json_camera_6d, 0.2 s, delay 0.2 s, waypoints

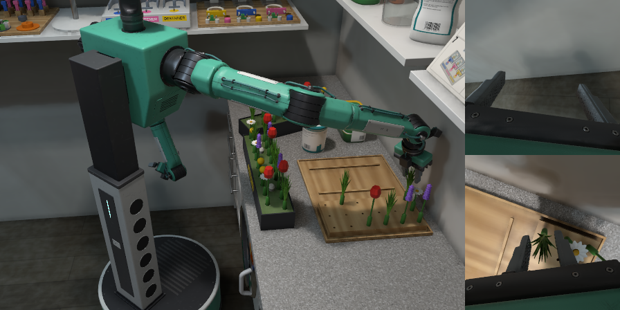R 597 70 1480, 23 72 66, 57 45 -69, 36. L -376 76 2305, -53 -3 85, 76 43 49, 110. Base. Camera 1939, -2 -83 -56
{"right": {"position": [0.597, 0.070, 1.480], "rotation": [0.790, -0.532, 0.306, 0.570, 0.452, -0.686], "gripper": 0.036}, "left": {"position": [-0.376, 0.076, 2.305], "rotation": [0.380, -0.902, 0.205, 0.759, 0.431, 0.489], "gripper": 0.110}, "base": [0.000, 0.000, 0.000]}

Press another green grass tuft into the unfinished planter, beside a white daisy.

{"right": {"position": [0.597, 0.068, 1.479], "rotation": [0.787, -0.532, 0.312, 0.576, 0.453, -0.681], "gripper": 0.027}, "left": {"position": [-0.376, 0.077, 2.306], "rotation": [0.380, -0.902, 0.205, 0.762, 0.431, 0.484], "gripper": 0.110}, "base": [0.000, 0.000, -0.001]}
